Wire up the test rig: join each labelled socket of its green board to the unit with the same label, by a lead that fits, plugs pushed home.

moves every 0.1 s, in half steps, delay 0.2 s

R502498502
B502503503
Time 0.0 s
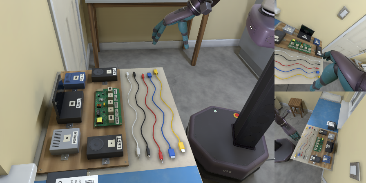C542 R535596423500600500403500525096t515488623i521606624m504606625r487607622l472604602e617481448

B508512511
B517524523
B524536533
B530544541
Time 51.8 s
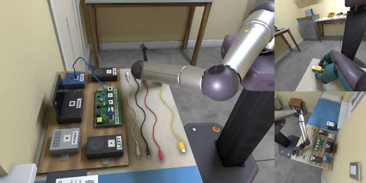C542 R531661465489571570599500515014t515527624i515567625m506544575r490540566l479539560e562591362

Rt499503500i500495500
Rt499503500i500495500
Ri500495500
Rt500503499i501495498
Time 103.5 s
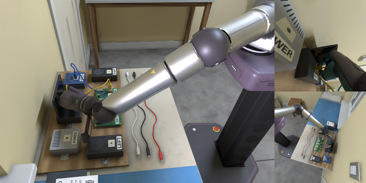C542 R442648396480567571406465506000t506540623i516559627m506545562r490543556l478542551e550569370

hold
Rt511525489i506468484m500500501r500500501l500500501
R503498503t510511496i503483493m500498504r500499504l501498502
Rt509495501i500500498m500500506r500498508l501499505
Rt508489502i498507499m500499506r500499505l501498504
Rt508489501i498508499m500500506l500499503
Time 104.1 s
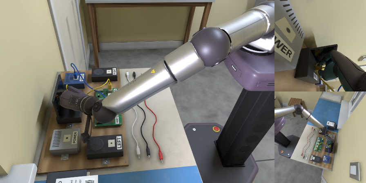C542 R442648396480567571406465506000t507539623i517559626m507545564r490542557l478542552e550568370

R502498501t505490501i498507500m500501504r500500503
Rt504491501i499505500m500500502l500500502
Rm500500502r500500504
Rt504493501m500499502r500500504l500500502
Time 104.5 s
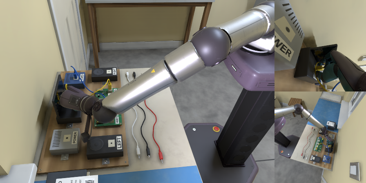C542 R442648396480567571406466506010t514530624i515566625m507544571r490541563l478540556e550568370

Rt503497501i500501500l501499502
Rt502505500i501494499r500500499
Rt502513497i502486496m500500497r500500497l501500498
Rt503521493i503479493
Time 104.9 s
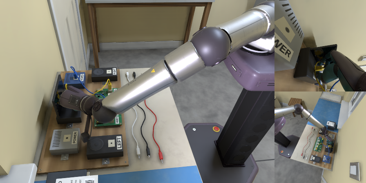C542 R442648396480567571406466506012t514529624i515568625m507544574r490541567l478539558e550568370

Rt500494501i499503501m500500501r500499500l500500501
Rt500491502i499506502l500500502
Rt500490502i499507502
Rt501491502i500504501l500500501
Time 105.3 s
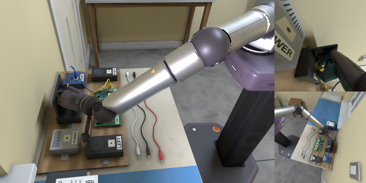C542 R442648396480567571406466506003t515535623i516561624m507544571r490540565l479539557e550568370

Rt502492502
Rt502492501i500501500r500501500
Rt502490501i499503500
Rt503490501
R502498501
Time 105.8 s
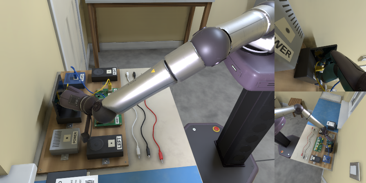C542 R442648396480567571406466506012t513529624i515567626m507544574r490540566l478539559e550568370

R504492495t504491501
R506482489
R511464481503496499500
R517446474506490496500i500501500e517450487
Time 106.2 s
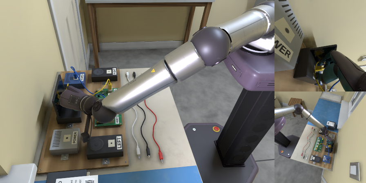C542 R442648396480567571406466506016t513525624i515568625m507544574r490540566l478539560e550568370

R524426472514480490500t500507499i501495499
R532416475521470482500t499516497i502488497m500500497r500500497l501500498
R543406479530458474500t500524494i503480494l501500497
R551400486535450468500t498500500i499504501m499500500r500499500l501500500
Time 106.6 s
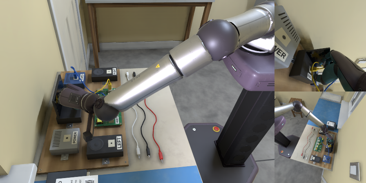C542 R444640392478565572405468500021t517520625i515568625m507544574r490540566l478539560e553561368

R563398496536442464500r500500502l500500502
R573400508535440461500r500500502l500500502
R584412525533438459500m500500501
R594426539531440454500e575372541
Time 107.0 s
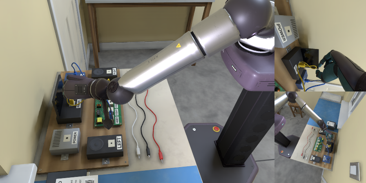C542 R451624388468556576406486470008t515530623i516563625m506544573r490540565l479539559e564542365

R603448557528442450500e558370571
R609466570524442449500e539364609
R615484582522442448500e522368645
R620498588518440447500e518384656
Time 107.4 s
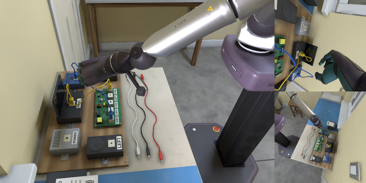C542 R465611393454552572423517439015t515526624i515567625m506544574r490540566l479539559e577521369

R618508592516440446500e519414640
R613518590516440446500e518442608
R605530589516442446500e509468573
R596542588519444445500e493488544
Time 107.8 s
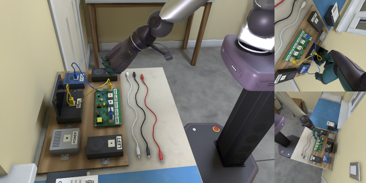C542 R484609406447558562457545421015t515525624i515567625m506544574r490540566l479539559e581500394

R587548585521444446500e478502522
R581552583522444444500
R574552581524446443500
R569552577525448441500
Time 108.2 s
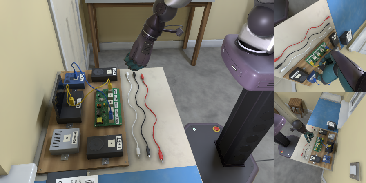C542 R501616420448568551501560420015t515525624i515567625m506544574r490540566l479539559e582496404

R558550571527450441500e437556451
R549550566527450441500e431576423
R537550557529452440500e430602397
R527552552533452442500e432624383
